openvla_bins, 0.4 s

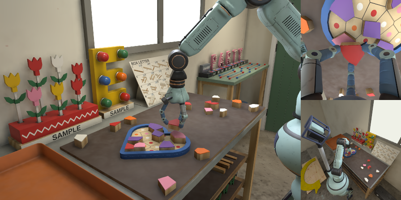R 106 88 960, 1 95 32, -42 -28 86, 56, tips 0 -36 147, 33 18 147, -29 17 146. Base. Camera 481, -2 -95 -31

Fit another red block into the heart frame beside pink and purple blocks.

130 152 85 130 217 157 73 128 128 128 128 128 128 128 128 128 128 128 128
